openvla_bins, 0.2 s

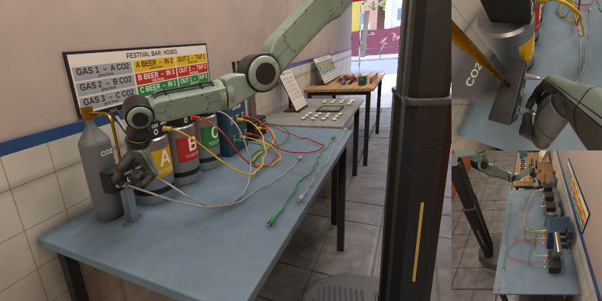R -306 110 926, -60 79 11, 53 29 80, 1, tips 21 42 128, 24 70 131, 8 55 75, -14 52 67. Base. Camera 1309, -9 -95 -31

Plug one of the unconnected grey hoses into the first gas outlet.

124 127 131 128 128 128 0 128 128 128 128 128 128 128 128 128 128 128 128 128 128 128
